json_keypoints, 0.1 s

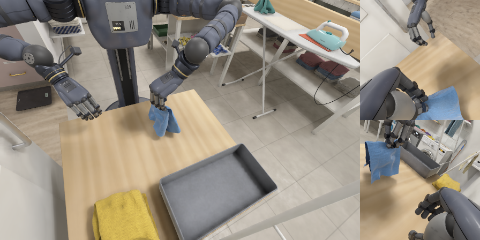R 445 -214 902, 12 24 -96, 91 37 21, 31, tips 15 24 124, 21 69 125, 4 70 125, -13 70 122, -28 72 109. L 534 11 950, 0 0 -100, -1 100 0, 0, tips 14 -38 125, 21 -53 126, 5 -52 126, -13 -49 123, -28 -49 109. Base. Camera 929 -160 1389, -52 36 -77, 44 89 12
{"right": {"points": [430.0, -242.8, 1017.2, 421.7, -223.1, 896.4, 467.7, -204.3, 907.0], "thumb": [15.4, 23.7, 124.2], "index": [20.6, 69.3, 125.4], "middle": [3.9, 69.8, 125.5], "ring": [-12.7, 69.7, 121.7], "little": [-27.6, 71.9, 109.4]}, "left": {"points": [533.3, 11.0, 1069.6, 533.7, 21.0, 949.7, 533.8, 1.0, 949.6], "thumb": [14.4, -38.2, 125.4], "index": [21.5, -52.6, 126.3], "middle": [5.3, -51.7, 126.4], "ring": [-13.1, -48.6, 122.8], "little": [-28.0, -48.9, 109.3]}, "base": [0.0, 0.0, 0.000]}

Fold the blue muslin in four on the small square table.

{"right": {"points": [430.0, -242.7, 1016.8, 421.8, -222.9, 896.0, 468.0, -204.1, 906.7], "thumb": [15.3, 23.8, 124.2], "index": [20.6, 69.2, 125.5], "ring": [-12.6, 69.3, 121.6], "little": [-27.4, 71.5, 109.3]}, "left": {"points": [533.6, 10.8, 1076.5, 533.8, 20.9, 956.5, 534.0, 0.9, 956.5], "thumb": [20.9, -82.6, 99.7], "index": [18.4, -27.4, 113.3], "middle": [5.0, -37.0, 118.1], "ring": [-12.6, -46.5, 121.8], "little": [-27.8, -49.6, 109.3]}, "base": [0.2, 0.0, 0.000]}
